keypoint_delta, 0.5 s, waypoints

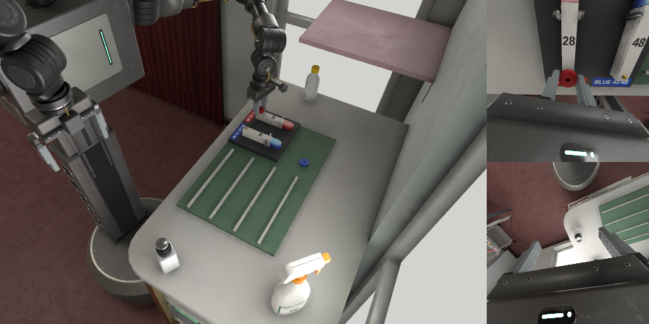R -338 548 487, 0 100 0, 63 0 78, 110. L 81 879 994, 0 100 0, -66 0 -75, 32. Base. Camera 952, 2 77 64, 100 -2 0

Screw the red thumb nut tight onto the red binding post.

R500500500 L500500500516500531484500469 B500500500
